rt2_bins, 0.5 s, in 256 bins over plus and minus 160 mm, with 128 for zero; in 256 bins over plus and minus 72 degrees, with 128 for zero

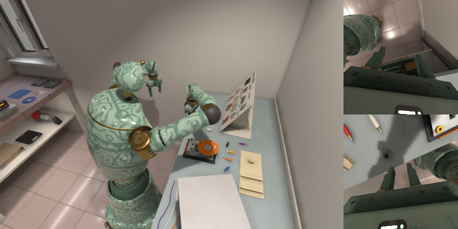R 487 -36 96, -2 0 -100, -85 -52 1, 30. L 392 313 133, 1 0 -100, 97 24 1, 72. Base. Camera -7 -784 857, 33 70 -63, 88 -47 -5

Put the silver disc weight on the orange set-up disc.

0 160 133 95 128 127 170 186 128 128 128 128 128 128 88 128 128 128
